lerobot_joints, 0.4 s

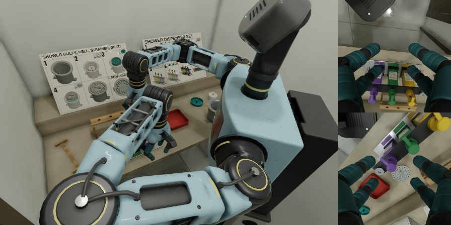R joints 88 32 -79 107 91 -100 73, 423 -77 268, 0 -1 -100, 100 4 0, 50, tips 19 -33 131, 19 33 131, -19 32 131, -19 -33 131. L joints 103 38 -92 135 101 -87 -32, 294 79 259, 0 0 -100, 62 78 0, 38, tips 19 27 131, 19 -27 131, -19 -27 131, -19 27 131. Torso joints 802. Base. Camera 174 447 778, 17 -73 -66, -96 -28 6
{"right_j1.pos": 88.0, "right_j2.pos": 31.9, "right_j3.pos": -79.2, "right_j4.pos": 107.5, "right_j5.pos": 91.0, "right_j6.pos": -100.4, "right_j7.pos": 73.3, "right_grip.pos": 45, "right_thumb_x.pos": 18.8, "right_thumb_y.pos": -33.3, "right_thumb_z.pos": 130.7, "right_index_x.pos": 18.6, "right_index_y.pos": 33.0, "right_index_z.pos": 131.1, "right_middle_x.pos": -18.6, "right_middle_y.pos": 32.4, "right_middle_z.pos": 131.2, "right_ring_x.pos": -18.6, "right_ring_y.pos": -32.8, "right_ring_z.pos": 130.8, "left_j1.pos": 103.3, "left_j2.pos": 38.3, "left_j3.pos": -92.4, "left_j4.pos": 135.4, "left_j5.pos": 101.2, "left_j6.pos": -86.9, "left_j7.pos": -32.1, "left_grip.pos": 34, "left_thumb_x.pos": 18.9, "left_thumb_y.pos": 26.6, "left_thumb_z.pos": 131.2, "left_index_x.pos": 18.6, "left_index_y.pos": -27.4, "left_index_z.pos": 130.8, "left_middle_x.pos": -18.6, "left_middle_y.pos": -26.9, "left_middle_z.pos": 130.9, "left_ring_x.pos": -18.6, "left_ring_y.pos": 26.7, "left_ring_z.pos": 130.9, "t1.pos": 801.8, "forward.pos": 0.0, "left.pos": 0.0, "turn_left.pos": 0.0}

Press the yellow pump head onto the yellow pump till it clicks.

{"done": true}
